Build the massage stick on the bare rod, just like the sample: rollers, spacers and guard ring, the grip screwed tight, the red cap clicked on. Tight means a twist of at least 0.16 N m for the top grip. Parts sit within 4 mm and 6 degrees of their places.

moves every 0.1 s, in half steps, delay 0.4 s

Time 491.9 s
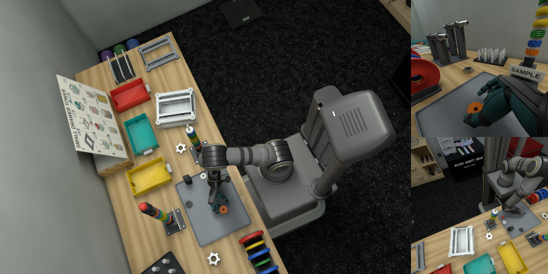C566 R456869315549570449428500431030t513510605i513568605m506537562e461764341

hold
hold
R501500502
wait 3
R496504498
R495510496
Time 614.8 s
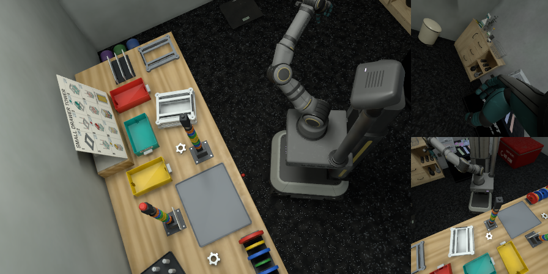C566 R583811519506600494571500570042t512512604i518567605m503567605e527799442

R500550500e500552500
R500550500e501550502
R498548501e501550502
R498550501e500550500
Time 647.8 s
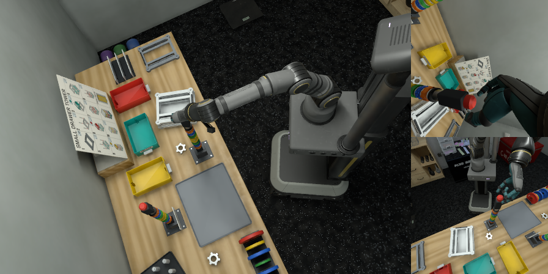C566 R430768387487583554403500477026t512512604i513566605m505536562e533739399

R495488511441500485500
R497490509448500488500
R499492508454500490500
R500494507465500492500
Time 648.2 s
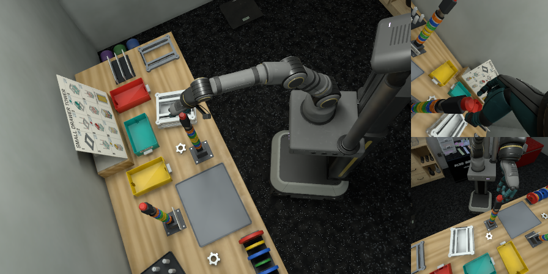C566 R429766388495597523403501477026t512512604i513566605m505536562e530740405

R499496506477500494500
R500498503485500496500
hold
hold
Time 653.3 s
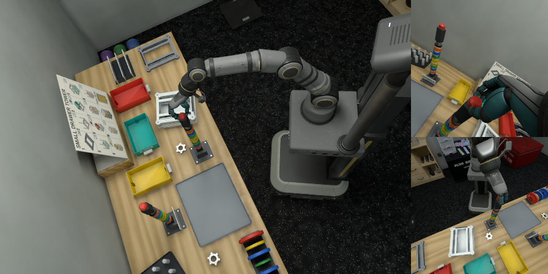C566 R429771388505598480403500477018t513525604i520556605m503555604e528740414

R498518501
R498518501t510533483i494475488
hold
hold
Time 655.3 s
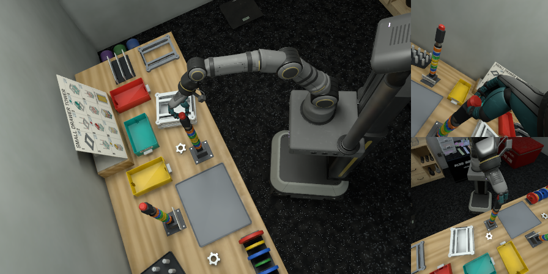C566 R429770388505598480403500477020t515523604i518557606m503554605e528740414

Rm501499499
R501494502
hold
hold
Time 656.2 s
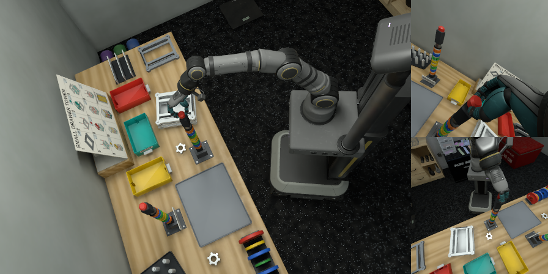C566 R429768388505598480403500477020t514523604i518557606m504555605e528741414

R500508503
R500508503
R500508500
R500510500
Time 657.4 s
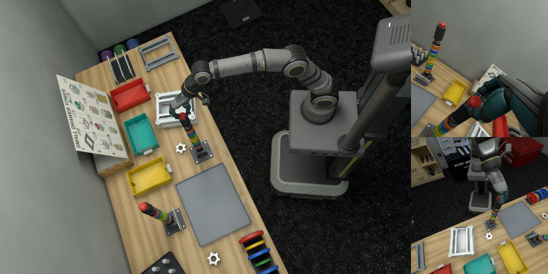C566 R430771388497599484403493477020t512523604i518556606m504555605e533737414

R498510501t504526490i499481493
R498512501t504529488i499478491m500492497
R498516501t505532485i498476489m501491496
R498518501t505535482i497474488m501490496
R498520501i494475488
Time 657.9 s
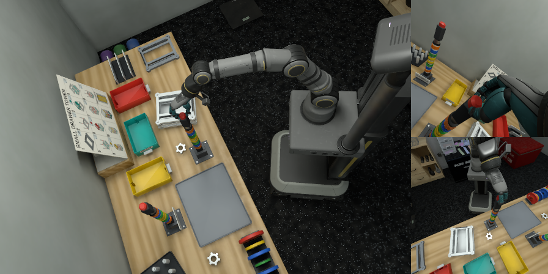C566 R430772388497599484403493477018t512524604i518556605m504554604e533737414

R498522501t506534483i495474488
hold
Rt505534482i498474489
hold
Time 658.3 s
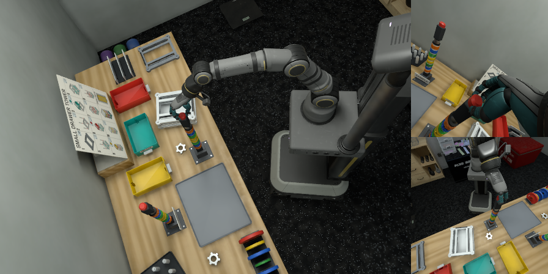C566 R430772388496599484403493477016t512526603i522555605m504554604e533737414

hold
R496514501t503528487i497478491m500492497
R496506501t502522491i496483493m499494498
R496500501t502518493i496485495m499495499
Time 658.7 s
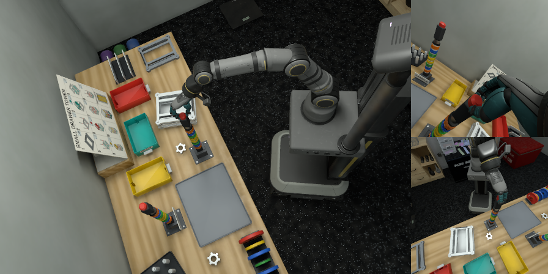C566 R430772388496599484403492477016t513526604i519556605m504553604e533737414

R497494500t502515495i495488496m500496499
R498490501t502513496i497488497m501496500
R498490501t502510498i498491498m501498500
R501490502t502505499i499494499m500499500
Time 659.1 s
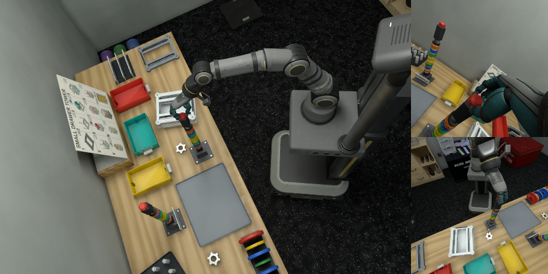C566 R430772388496599484403493477016t512526603i522556605m504554604e533737414

hold
Rt501506499
hold
hold
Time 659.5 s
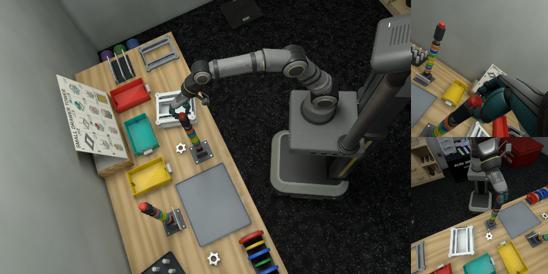C566 R429771388497599484403493477018t512524604i518557606m503554605e533737414

R498494501t500508498
R498490501
R500484503
R500482503
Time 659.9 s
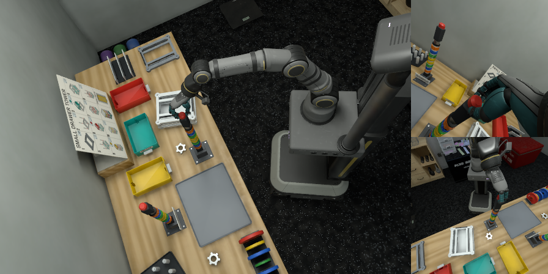C566 R430770388497599484403493477019t513523604i518557606m503554605e533737414

R501482502t500507498
R501486502
hold
hold
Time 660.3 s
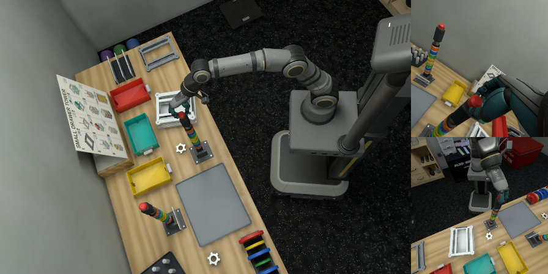C566 R429769388497599484403493477019t512524604i518557606m503554605e532737414

R498498501
hold
hold
hold
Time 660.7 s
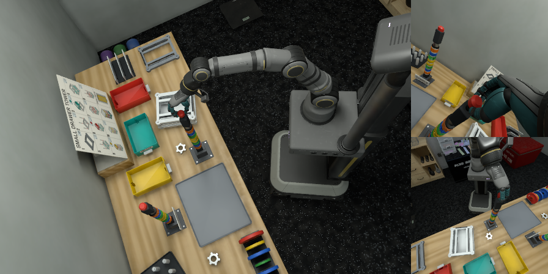C566 R430767388497599484403493477019t511524604i518557606m503555605e532738414

R501504502503500498500
R501510502507500495500
R501514502
R501516502
R501514502
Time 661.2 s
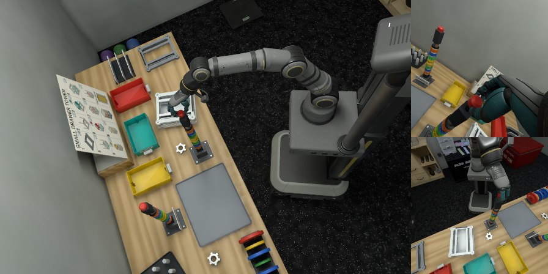C566 R429766388497599484403493477019t511524604i518557606m503555605e532738414

R501510502
R498510501
R498510501
R500510503
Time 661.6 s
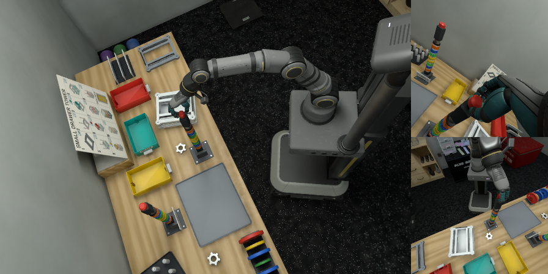C566 R430768388499599487403496477019t511524604i518557606m503555605e531738413

R501510502
hold
hold
hold
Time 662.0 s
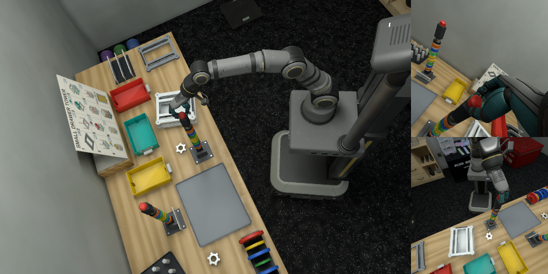C566 R430770388499599487403496477019t511524604i518557606m503555605e531738413

hold
hold
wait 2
R498502501
Rt500507499m500498499
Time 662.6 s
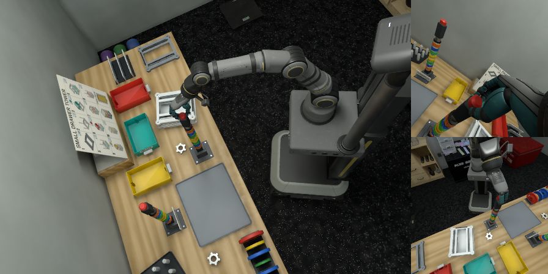C566 R430772388499599487403496477019t511524604i518557606m503555605e532738413

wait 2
Rt500504499i500497499m500499500
Rt501500500i500501500m501500500
Rt500499500m500501500
Rt500498500i500502500m500502500
Rt500498500i500502500m500503500
Rt500497500i500503500m500504501
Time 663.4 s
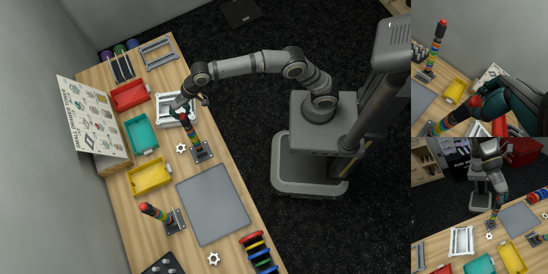C566 R430772388499599487403496477019t511524604i518557606m503554604e532738413

Rt501493500i500507500m500510501
Ri500505500m500508501
R501498502t501495500m500505500
hold
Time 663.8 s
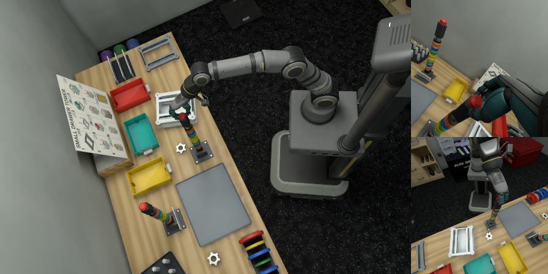C566 R430772388499599487403496477023t511522604i518559606m503555604e532738413

hold
Ri499500499
R498494501
R498484501502500499500
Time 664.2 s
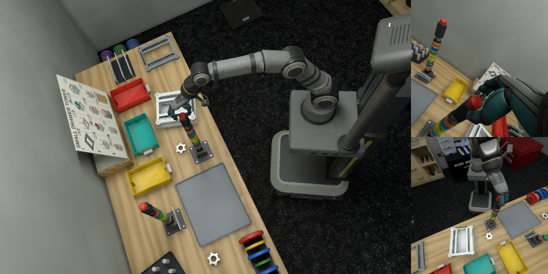C566 R430772388499599487403496477036t512516604i518565606m503564605e532738413

R500476500505502497500
R499472498509504496500
R500474497514506495500
R500476497516506499500
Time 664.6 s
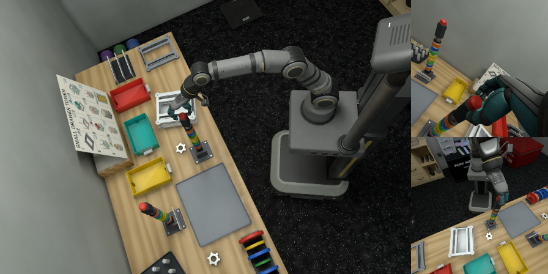C566 R430771388499599487403496477037t512514604i518565605m503565605e532738413

R500482497516506501500
R500484497512506504500
R500490500508504501500
hold
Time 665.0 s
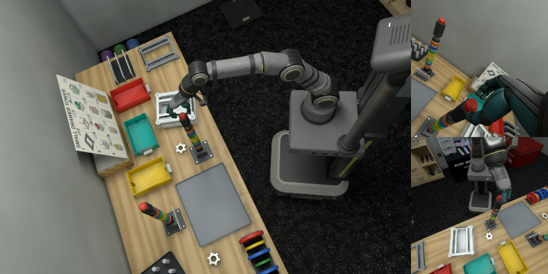C566 R430767387501600493402500479038t512514604i517565605m503565605e529739412

hold
hold
Rt501503500i500498500m500498500
Rt501505500i500496500m500496500
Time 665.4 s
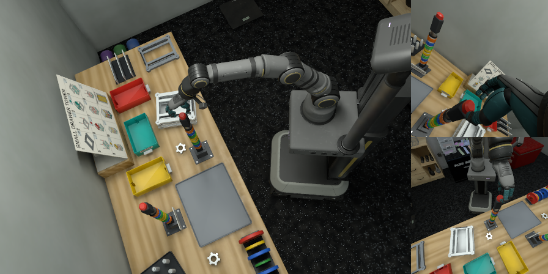C566 R430765387500600500402500482038t512514604i517565605m503565605e529740409

hold
Rt500504500i500496500m500496500
Rt500504500i500496500m500496500
Rt500504500i500496500m500496500
Rt500504500i500496500m500496500
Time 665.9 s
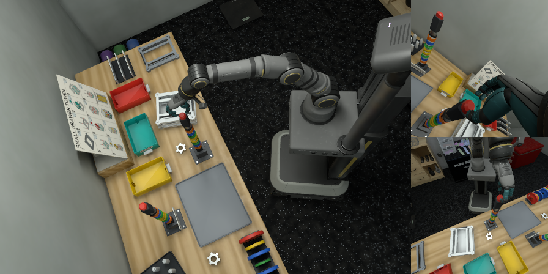C566 R430765387500600500402500482032t513517604i517562605m503562605e529740409

Rt500504500i500497500m500496500
Rt500504500i500496500m500496500
Rt500504500m500496500
Rt500504500i500496500m500496500
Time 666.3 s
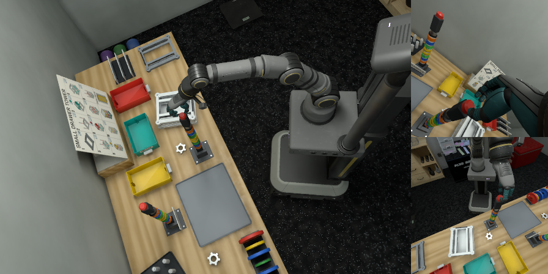C566 R430765387500600500402500482024t513521604i517558605m503558605e529740409

Rt500504500i500496500m500496500
Rt500504500i500496500m500496500
Rt500505500i500496500m500496500
Rt499505500i500496500m500496500
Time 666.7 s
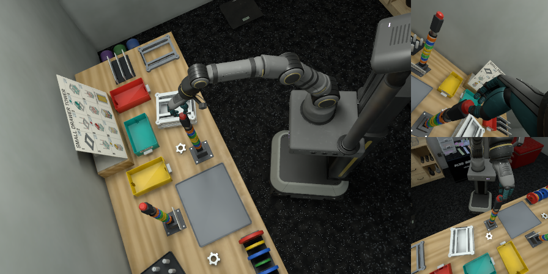C566 R430765387500600500402500482015t513526605i517554605m503553605e529740409

Rt499505500i500496500m500495500
Rt500505500i500496500m500495500
Ri500495500
Rt500504499i500497500m501499500
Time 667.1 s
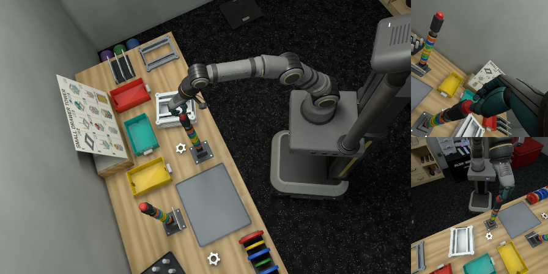C566 R430765387500600500402500482005t513531605i517549605m503548605e529740409

R501502502t502517493i499490495m501495497
R501506502t502520492i499488495m501494497
R501510502t502512496i500492497m500496499
R500512503t501503499i501498499m500499500
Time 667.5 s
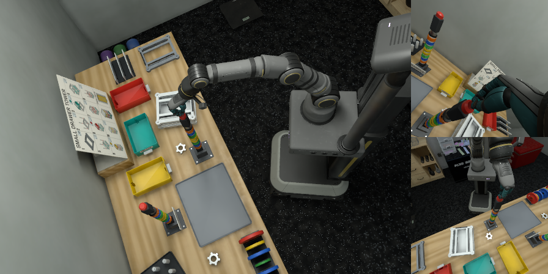C566 R430765387500600500402500482000t513535605i517545606m503543605e529740409

R500512503t501501499i500498499
R500512503t500501499m500499500
R501514502t501509496i499493498m500497499
R500518503t503524488i499484493m500492496
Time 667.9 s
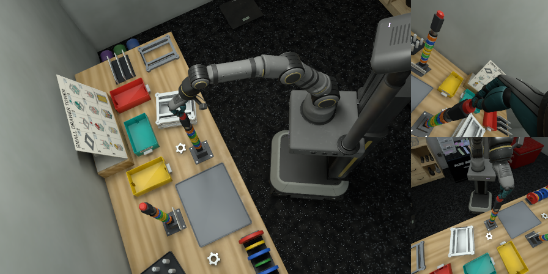C566 R430766387500600500402500482000t512538604i518544606m504542605e529740409

R498522501t506535477i498476486m501488492
R497522502t507536477i498476485
R498524504t507532480i500478487m502490494
R500526503t507531478i498480487m502489494
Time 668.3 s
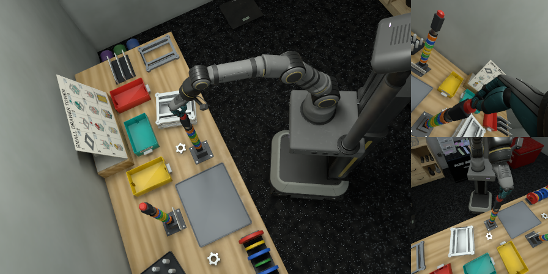C566 R430767387500600500402500482000t512537604i518544605m503541605e530739409

Rt507530479i498481488m501489494
Rt507529480
Rt507530479
hold
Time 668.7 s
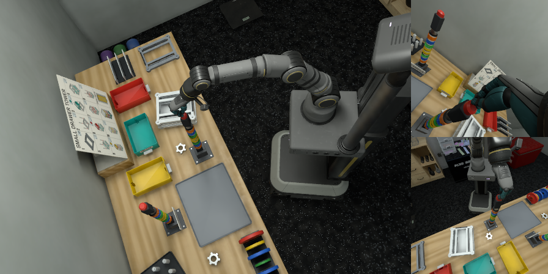C566 R430768387499600500402499482000t511543602i518539604m503540604e530739409

hold
R496520501t505526484i498484491m500490495
R496514501t505522487i498486492m500492496
R496506501t504520489i498488494m500492497
R497500502t504518490i498489494m500493497
R497494502t504517491i498490495
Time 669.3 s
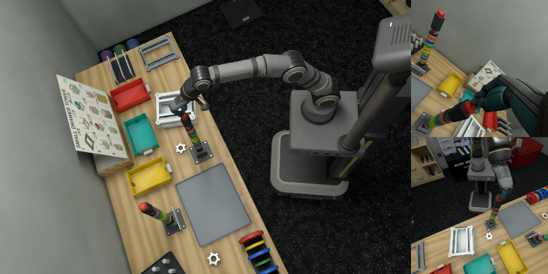C566 R430768387499600500402499482000t512543602i518539603m504541604e531739409

R498490501t503514493i498492496m500495498
R501488502
R501488502t503513494i498492496
Rt503511495i499493497m501495498
